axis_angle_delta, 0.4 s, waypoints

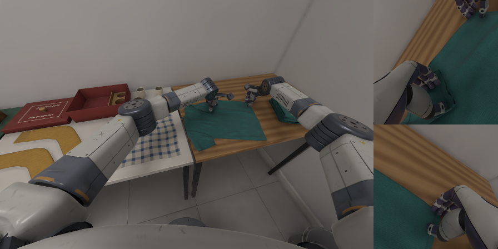R 789 -342 17, 3 0 -100, 100 -1 3, 24, tips 15 28 124, 21 67 126, 4 67 125, -13 67 122, -27 69 109. L 717 -108 23, 3 -1 -100, -93 35 -4, 35, tips 15 -22 124, 21 -71 125, 4 -72 125, -13 -72 122, -27 -74 109. Base. Head 4 48. Camera 127 6 516, 67 5 -74, 7 -100 0

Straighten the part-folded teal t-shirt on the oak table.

right position: -0.2 0.0 -0.4; rotation: 0.07 1.00 -0.04 0.6; gripper: 0.0; thumb: 0.2 1.6 -0.4; index: 0.0 -1.0 -0.3; middle: 0.0 -0.4 -0.1; ring: 0.0 -0.6 0.0; little: 0.0 -0.6 0.0
left position: 0.1 0.0 -0.1; rotation: 0.66 0.75 -0.06 0.8; gripper: 0.9; thumb: 0.1 -2.0 -0.4; index: -0.1 1.0 -0.2; middle: 0.0 0.6 -0.1; ring: 0.0 0.7 0.0; little: 0.0 0.7 0.0
base: 0.0 0.0 0.0
